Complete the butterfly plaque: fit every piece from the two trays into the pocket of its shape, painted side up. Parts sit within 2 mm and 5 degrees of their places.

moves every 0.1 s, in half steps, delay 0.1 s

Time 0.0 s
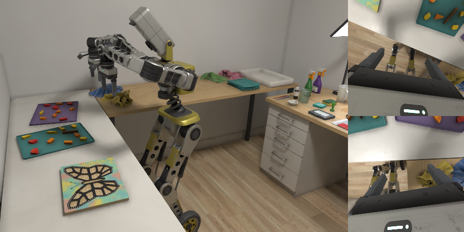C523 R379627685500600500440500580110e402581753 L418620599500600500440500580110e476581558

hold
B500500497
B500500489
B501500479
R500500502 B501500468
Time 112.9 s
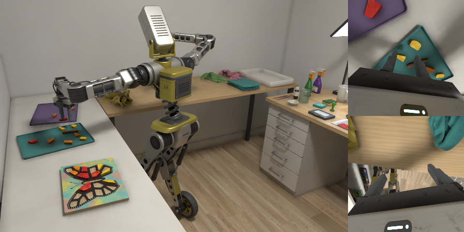C523 R485627772500600500566500575110e557580763 L342674638501600500589500454045e384618580

L449518609500564502500
L455522598500558502500
L463520574500546502500
L476518548502530502500
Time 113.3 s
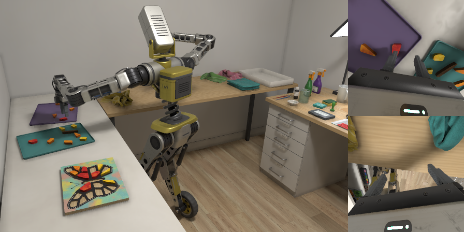C523 R485627772500600500566500575110e557580763 L332678659501600499561499421045e375627602

L487512525502514502500
hold
L498500502
L498500500500500500500
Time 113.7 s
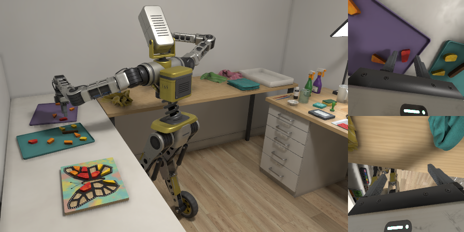C523 R485627772500600500566500575110e557580763 L331679662500600500556500417045e374628605

hold
hold
L500508500500500500495
L500516500
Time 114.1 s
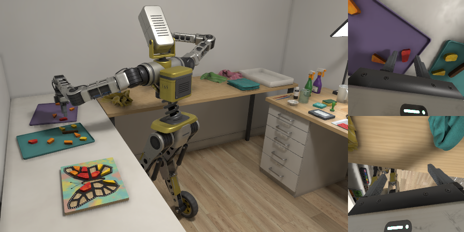C523 R485627772500600500566500575110e557580763 L330680662500600500556500417041e374628605

L500522502500500500495
L498524502
L500520500
L500512498
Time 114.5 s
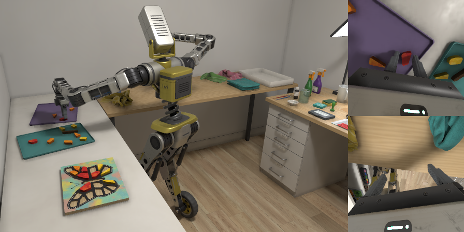C523 R485627772500600500566500575110e557580763 L330685663500600500556500417036e375630606

L500506500
L500502500500500500495
hold
L500500500500500500495
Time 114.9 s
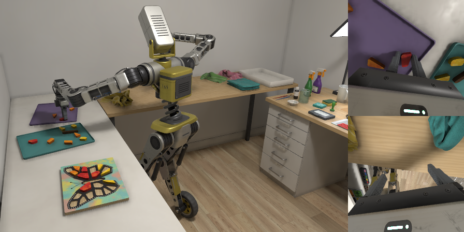C523 R485627772500600500566500575110e557580763 L330685663500600500556500417031e375630606

hold
L500500500500500500495
hold
L500496500
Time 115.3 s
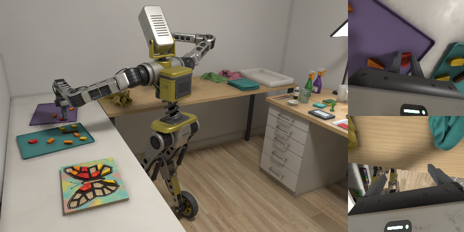C523 R485627772500600500566500575110e557580763 L330685663500600500556500417024e375630606

L500480500
L500464498500500500495
L506460487500498500500
L516464470500494500500
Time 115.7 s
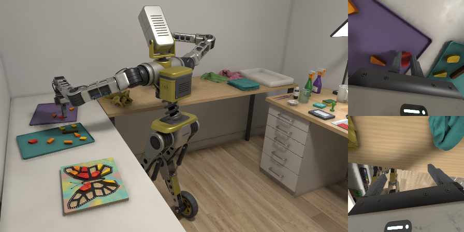C523 R485628772500600500566500575110e557580763 L331679662500600500556500417024e374628604

L529470443500488500500
L539476420500482500500
L545484402500478500500
L552492393500476498500
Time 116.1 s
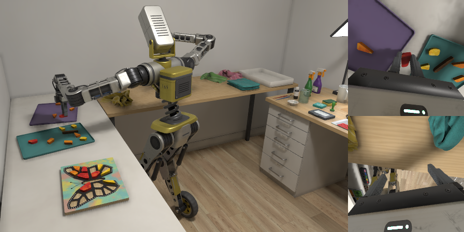C523 R485627772500600500566500575110e557580763 L339674646499600500566501425024e380622586

L555496389500476498500
L555498389500476498500
L555500389500476498500
L553500389500476498500e577400442
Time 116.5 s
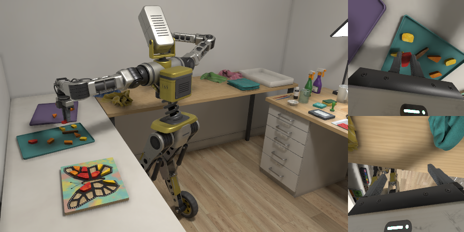C523 R485627772500600500566500575110e557580763 L351673622499600500579500438024e395602567

L553500391500476498500e582412453
L553500391500476500500
L553500389500476500500
L553500389500476498500
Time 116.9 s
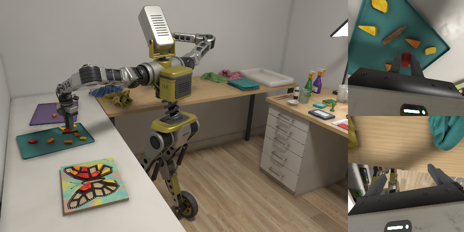C523 R485627772500600500566500575110e557580763 L362673598499600500589501454024e413584559

L553500389500476498500
L553500391498476500500
L553500391498476500500
L553500389500476500500
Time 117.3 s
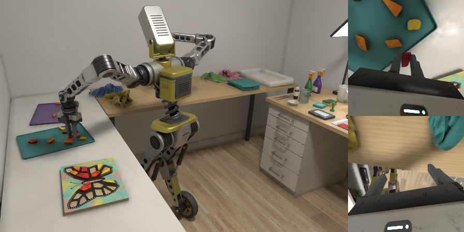C523 R485627772500600500566500575110e557580763 L374673574500600500596500471024e429575557

L553500389500476500500
L553500391498476500500
L553500391498476500500
L553500389500476500500
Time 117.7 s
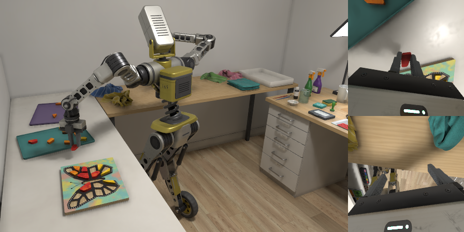C523 R485627772500600500566500575110e557580763 L386673550499600500599501489024e443574556

L553500389500478498500
L553500391498478498500
L553500391498476500500
L553500389500476500500
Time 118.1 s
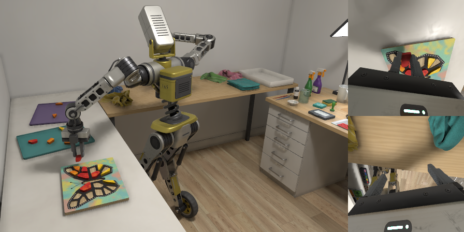C523 R485627772500600500566500575110e557580763 L398673526500600500600500506024e452579554

L553500389500476500500
L553504391498476500500
L553510391498476500500
L550514393498476500500
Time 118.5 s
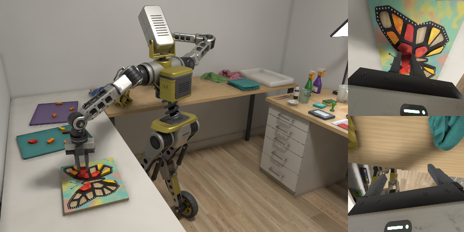C523 R485628772500600500566500575110e557580763 L410674502500600501597500525024e454590551

L545518402498478498500
L538520416498482498500
L525516438498488500500
L514512461498492500500
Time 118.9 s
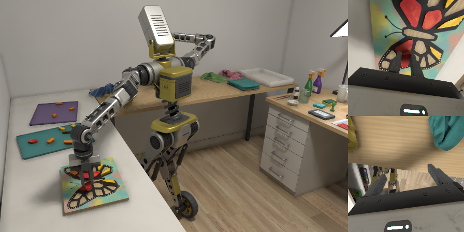C523 R485627772500600500566500575110e557580763 L419678484500600501593500538024e446605548

L508506481
hold
hold
hold
L498504500500498500500
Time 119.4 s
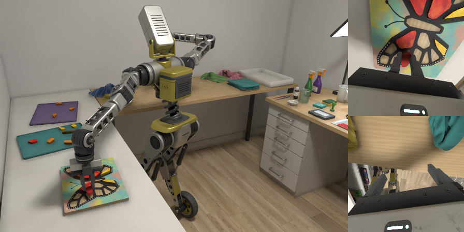C523 R485627772500600500566500575110e557580763 L420679482500600500592500539024e444608548

L498510500
L500514500500498500500
L500514500
L500512500
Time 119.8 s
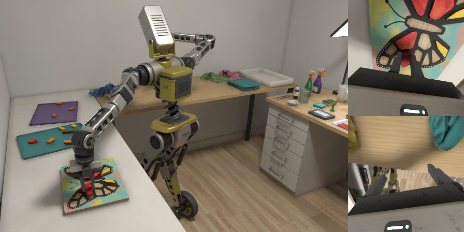C523 R485627772500600500566500575110e557580763 L420681482500600500592500540024e443609548

L500512500
L500508500
L500504500
hold
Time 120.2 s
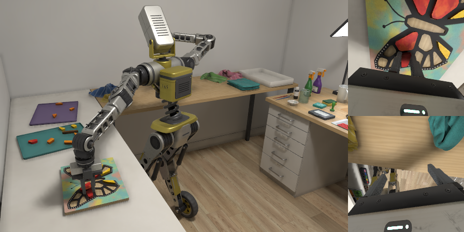C523 R485627772500600500566500575110e557580763 L420683482500600500592500540024e443611548

hold
L500500500500500500515
L500500500500500500506
hold
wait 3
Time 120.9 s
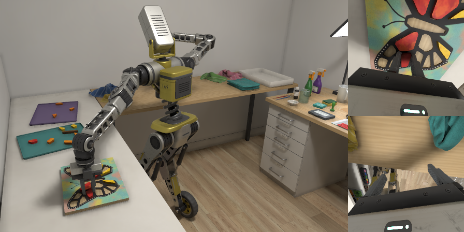C523 R485627772500600500566500575110e557580763 L420683482500600500592500540030e443611548

L500498500
L500486500
L498472502
Re500500500 L492466513500504500500e516454500
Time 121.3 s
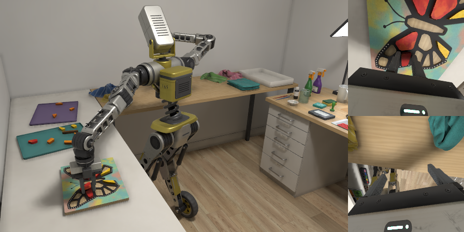C523 R485627772500600500566500575110e557580763 L420680482500600500592500540030e444608548

L485468528500508500536
L472474553500512500500
L457478576500516500500
L447486593502522500500
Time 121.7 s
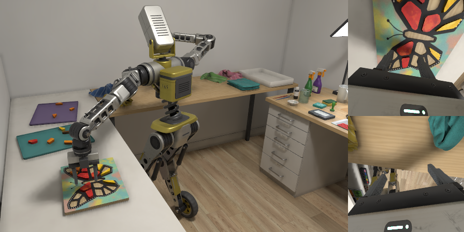C523 R485627772500600500566500575110e557580763 L414674493500600499595500532066e450594550

L442492604502524500500e510440515
L437496610502526502500e496446514
L437500612502526500500
L439500610500526500500
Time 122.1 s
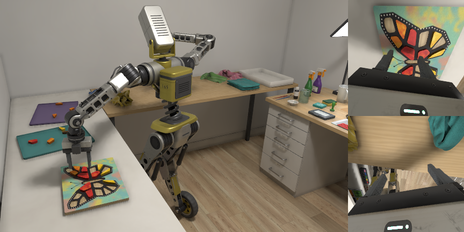C523 R485628772500600500566500575110e557580763 L400673516500600500599500514066e451582553

L437502610500526500500
L439500608502526500500
L439500608502526500500
L437500608502526500500
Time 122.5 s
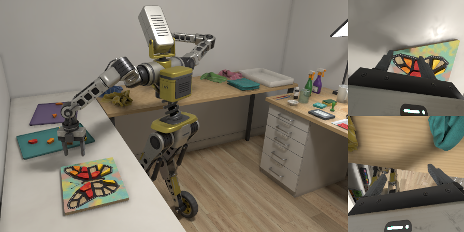C523 R485627772500600500566500575110e557580763 L387673539500600499600500494066e444577555

L437500610502524500500
L439500610500524500500e441494509
L439500608500526500500e434500511
L439502608502526500500
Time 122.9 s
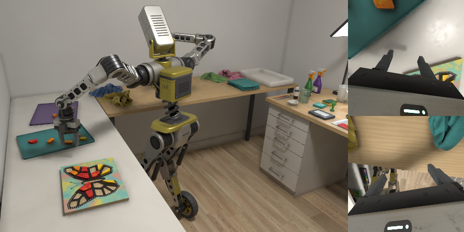C523 R485628772500600500566500575110e557580763 L373673563500600499597499475066e431576556

L439500608502526500500
L439500608500526500500
L439500608500526500500
L437500608502526502500
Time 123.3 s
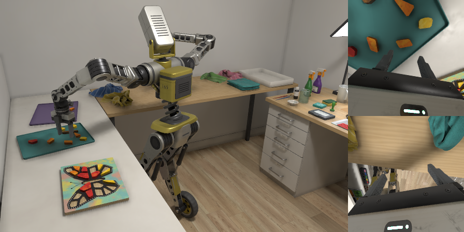C523 R485627772500600500566500575110e557580763 L359673587501600499590499456066e415583559

L437500608502524502500
L439500608500524500500
L439500608500526500500
L437500608500526502500
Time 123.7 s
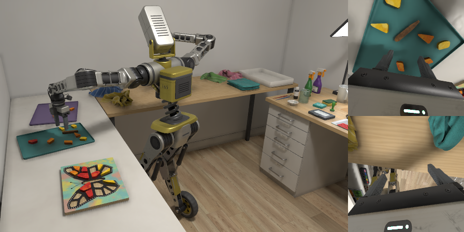C523 R485627772500600500566500575110e557580763 L346673610500600500580500440066e398598565

L437500608500526502500
L437500608500526500500
L439502610500526500500e437578597
L439502610500526502500e443560610
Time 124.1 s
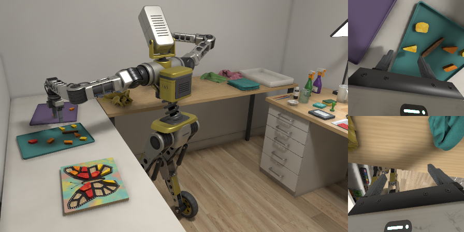C523 R485627772500600500566500575110e557580763 L332674634501600500567499426066e382619582

L437502610500526502500e450540619
L437510610502526502500
L437516608502526502500
L445522598500524502500
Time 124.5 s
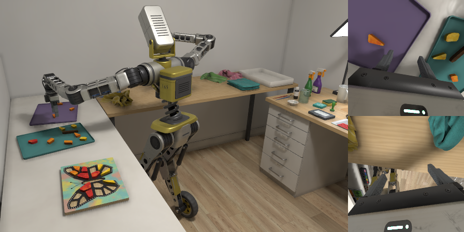C523 R485627772500600500566500575110e557580763 L318675657501600500551500414066e373626610

L450522587500520504500
L461518562500514504500
L474512535500510504500
L484506514
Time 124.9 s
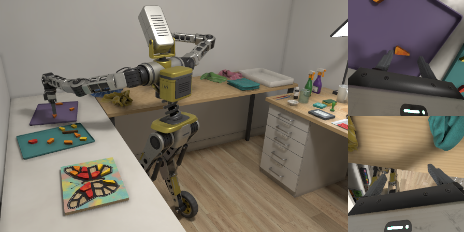C523 R485628772500600500566500575110e557580763 L311679671501600500541499409066e372623633

hold
hold
L500502500
L500502500
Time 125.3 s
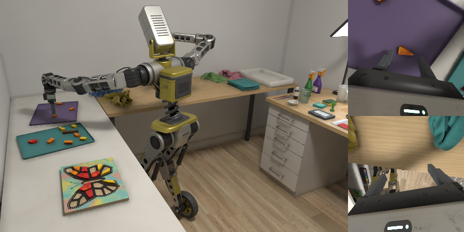C523 R485627772500600500566500575110e557580763 L310679672500600500540500409066e372623634

L500502500500500500495
L500506500
L500514500500500500495
L500522500
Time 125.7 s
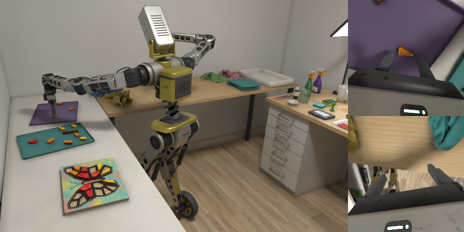C523 R485627772500600500566500575110e557580763 L310681672500600500540500409056e372623635

L500524500
L502520500
L500514498
hold
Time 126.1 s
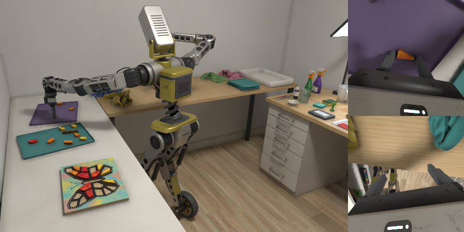C523 R485627772500600500566500575110e557580763 L310685672500600500540500409056e372625636

L500500500502498500495
hold
L500500500500500500495
L500500500500500500495
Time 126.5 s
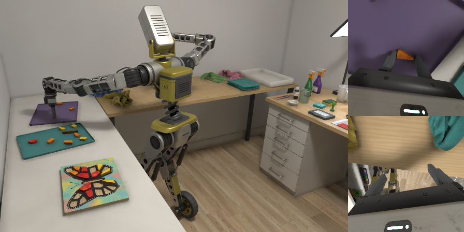C523 R485627772500600500566500575110e557580763 L310685672500600500541500409048e372625635

L500500500500500500495
L500500500500500500495
hold
L500500500500500500495
L500498500
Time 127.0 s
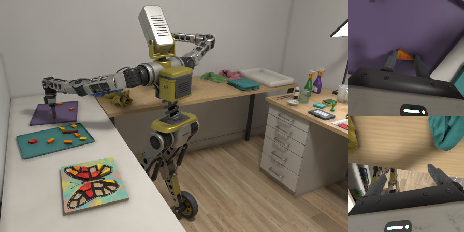C523 R485627772500600500566500575110e557580763 L310685672500600500541500409045e372625635

L500484500
L500466498
L507460489500494500500
L519464474500484498500
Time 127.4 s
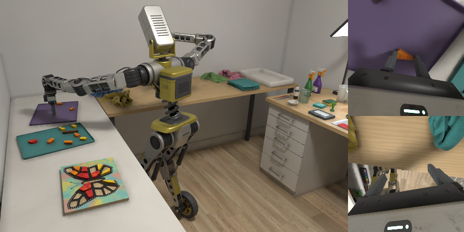C523 R485628772500600500566500575110e557580763 L311679671499600500543501410045e371624631

L534472451500468498500
L548476431500456498500
L562482412500446498500e517506369
L570490401500438498500e527494364
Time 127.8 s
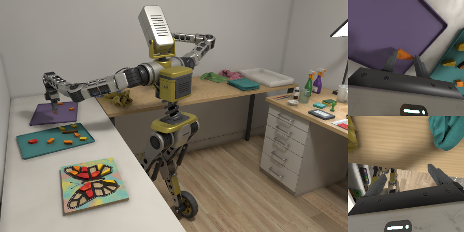C523 R485627772500600500566500575110e557580763 L320674657499600500568501427045e373626608

L574496396500436498500e539484368
L574500396500434496500e548466375
L572500397500434496500e556436382
L572502397500434498500
